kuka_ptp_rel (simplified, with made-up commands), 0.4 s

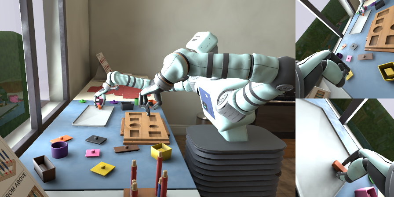R joints 77 54 -33 66 88 -79 24, 735 -294 820, 0 1 -100, 95 31 0, 11, tips 13 22 104, 13 55 105, 6 36 60. L joints 53 129 -24 114 150 -61 3, 475 353 1002, 0 0 -100, -87 50 0, 0, tips 18 -37 68, 15 -40 105, 5 -37 63. Torso joints 105. Base. Camera 536 1065 1247, -7 -96 -26, -100 6 5

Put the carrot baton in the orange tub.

R: GRIP(9.1)
R: SET_thumb({thumb_x 0.0, thumb_y 2.7, thumb_z 0.0})
R: SET_index({index_x 0.2, index_y -3.7, index_z 0.0})
